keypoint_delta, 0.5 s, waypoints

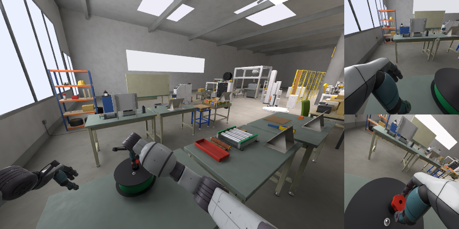R -251 555 659, 0 100 0, -14 0 99, 29, tips 21 23 153, 22 90 155, 9 55 92. L -515 515 468, 36 87 33, 67 0 -74, 75, tips 22 -11 153, 29 -106 154, 6 -106 155. Base. Camera 739, 0 30 95, 100 0 0

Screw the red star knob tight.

R497500499481500520523500481t504531492i504473493m500499492 L499500500503501497497501503t500500500i500500500m500500500 B500500500
